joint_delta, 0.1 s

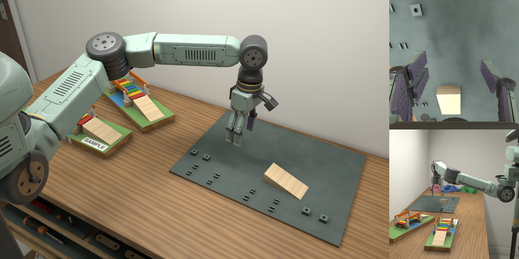R joints -10 107 90 79 73 93 30, 725 -301 105, 0 1 -100, 99 -17 0, 76. Torso joints 618. Base. Camera -32 -551 693, 71 38 -60, 49 -87 2

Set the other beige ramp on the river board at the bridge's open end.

R580493516453506493454500 B500500500
